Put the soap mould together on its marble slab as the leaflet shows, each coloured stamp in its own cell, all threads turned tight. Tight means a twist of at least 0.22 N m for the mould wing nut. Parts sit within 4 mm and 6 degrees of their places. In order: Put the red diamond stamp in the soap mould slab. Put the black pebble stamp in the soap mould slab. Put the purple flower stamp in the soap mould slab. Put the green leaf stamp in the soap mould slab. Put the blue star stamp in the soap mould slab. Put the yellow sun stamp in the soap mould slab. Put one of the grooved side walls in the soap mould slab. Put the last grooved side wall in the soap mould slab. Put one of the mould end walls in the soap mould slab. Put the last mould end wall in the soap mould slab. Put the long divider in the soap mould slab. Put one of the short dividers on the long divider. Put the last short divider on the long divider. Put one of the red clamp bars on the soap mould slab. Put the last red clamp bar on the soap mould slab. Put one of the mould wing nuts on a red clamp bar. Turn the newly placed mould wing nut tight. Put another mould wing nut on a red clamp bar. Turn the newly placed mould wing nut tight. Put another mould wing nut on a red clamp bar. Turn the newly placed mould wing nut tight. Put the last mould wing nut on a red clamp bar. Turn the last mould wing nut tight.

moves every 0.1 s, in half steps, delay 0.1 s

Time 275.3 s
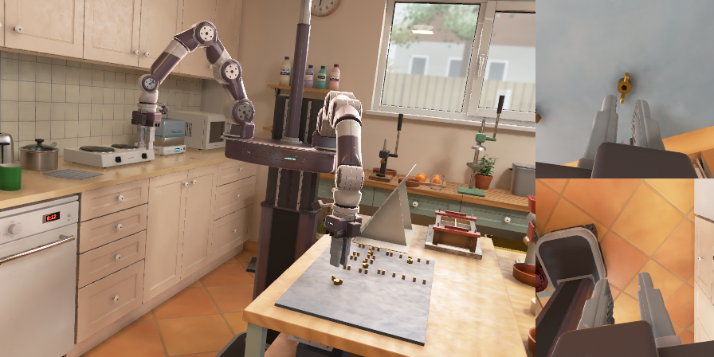C511 R396566667500600500407500537027e438458688 L560613538500600500421499438017e562515595

hold
hold
L504498502
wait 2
L502506501
L502516501
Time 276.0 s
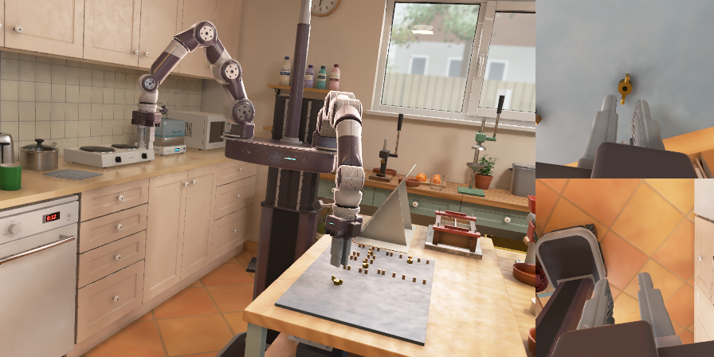C511 R396566667500600500407500537027e438458688 L560614537500600499421499438017e562515594

L502528501
L502536501500498500500
L502534501
L502526501
L501516503
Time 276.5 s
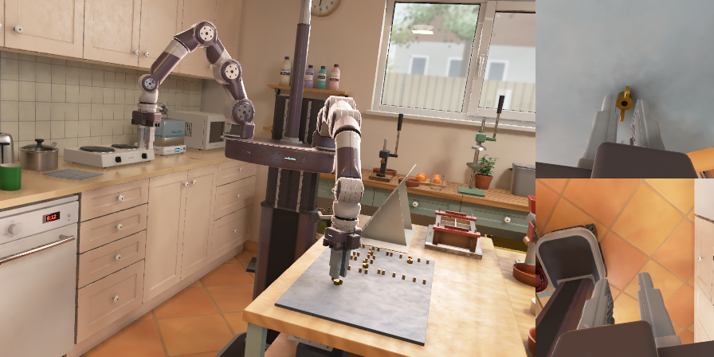C511 R396566667500600500407500537027e438458688 L560622537500600500422500437017e562523594

L502506501
L501502503
hold
hold
hold
L502498501500500500483
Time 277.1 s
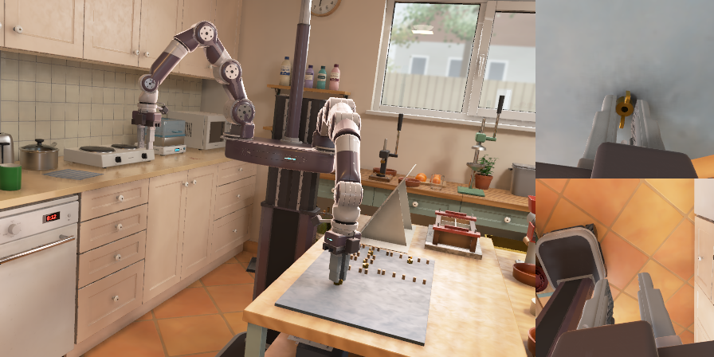C511 R396566667500600500407500537027e438458688 L560624537500600500422500437017e562524594

hold
L501498503
hold
L501490503
L501478503
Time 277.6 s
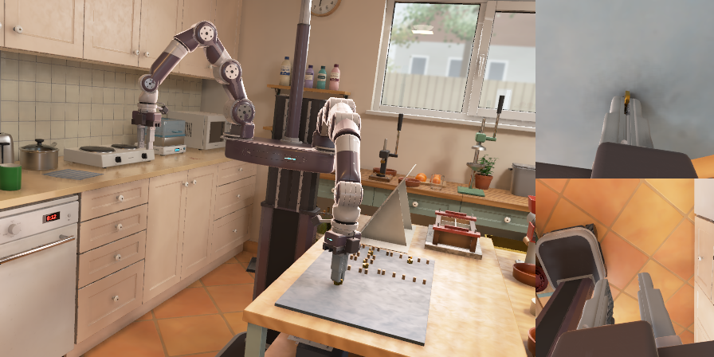C511 R396566667500600500407500537027e438458688 L560623537500600500422500437003e562524594

L501456503
L502430501
L503414504502498501500
L503410506
L517420516502490501500
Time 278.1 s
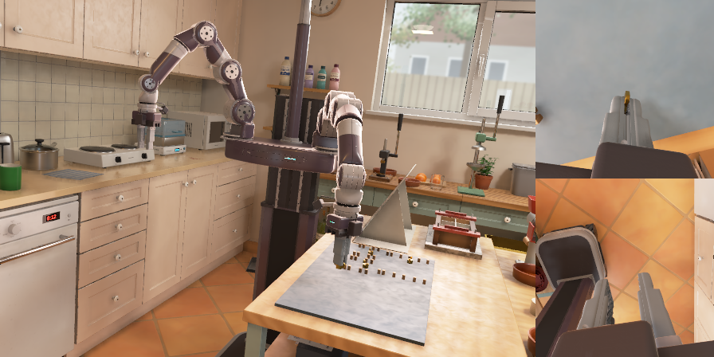C511 R396566667500600500407500537027e438458688 L561607537499600499422499437003e562508596

L537438532502476501500
L560462553502460501500
L584482572502444501500
L595494585503436499500
L597498589503436499500
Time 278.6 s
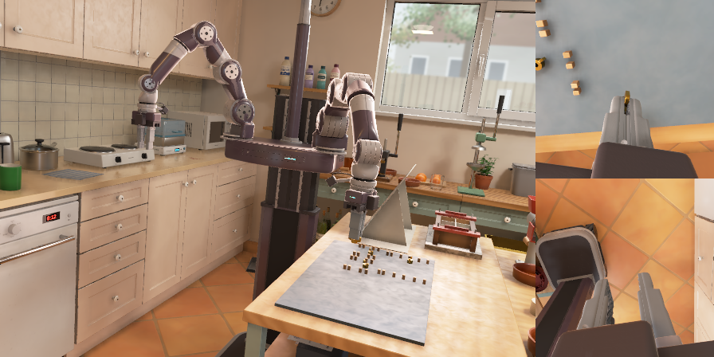C511 R396566667500600500407500537027e438458688 L576596550498600499449499414003e572491604

L596498591503436499500
L594498592501436498500
L594500592501436498500
L593500593503438499500
L592500595503438499500
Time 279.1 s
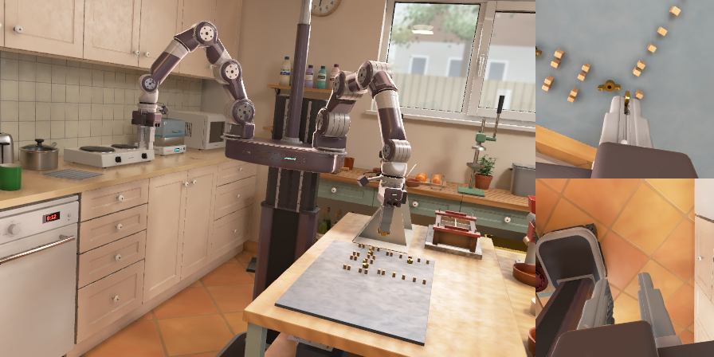C511 R396566667500600500407500537027e438458688 L599596572499600499501499400003e585484614

L592500595503438499500
L592498595503438499500
L589500596503438499500
L589500596504440497500
L589500596504440497500
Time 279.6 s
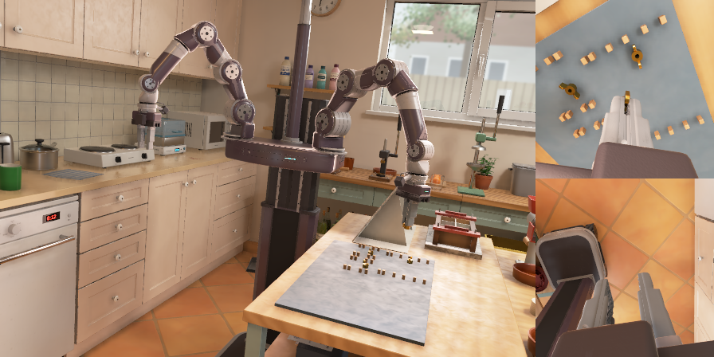C511 R396566667500600500407500537027e438458688 L624596597498600499556500417003e600480627

L588498598501440498500
L588498598501442498500
L588500598504442497500
L585500598504442497500
L583500595502444496500
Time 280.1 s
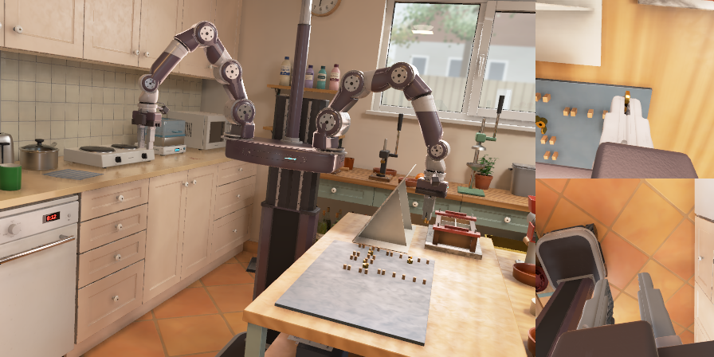C511 R396565667500600500407500537027e438458688 L650596626499600499593501464003e617481646

L575504588501448498500
L559506573503460499500
L538508548503474499500
L521506525502486496500
L507502508
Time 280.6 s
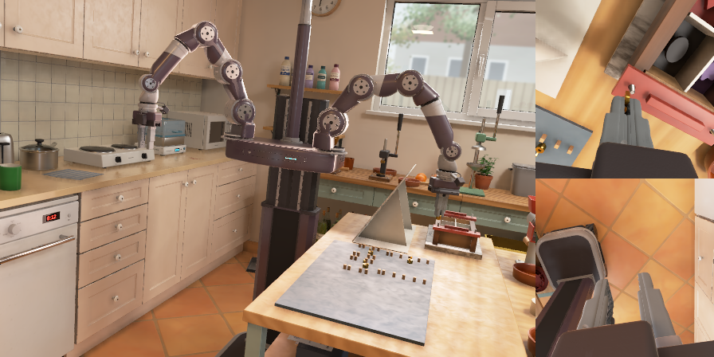C511 R396565667500600500407500537027e438458688 L666598645499600500600501501003e624485656

hold
L500498500500500500500
hold
hold
hold
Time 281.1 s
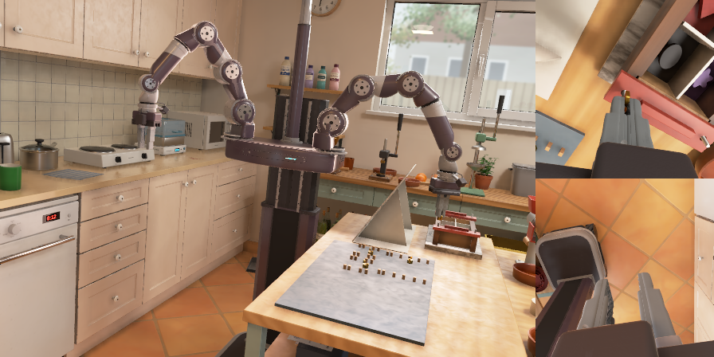C511 R396565667500600500407500537027e438458688 L666598645500600500600500502003e624485656

hold
L496498500
hold
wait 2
L500500500
L502504501
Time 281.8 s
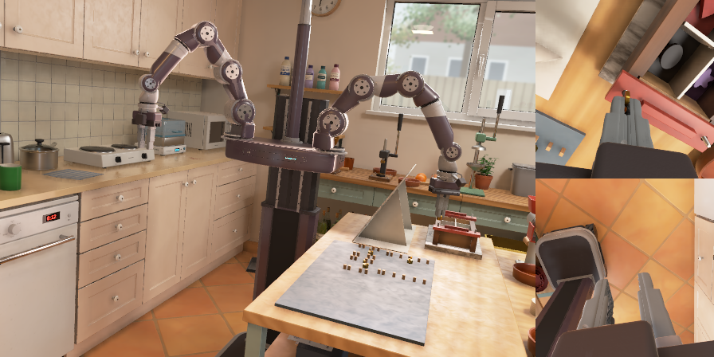C511 R396565667500600500407500537027e438458688 L666598645500600500600500502003e624485656

L502506501
L500506500
L500506500
L499506502
L497506501
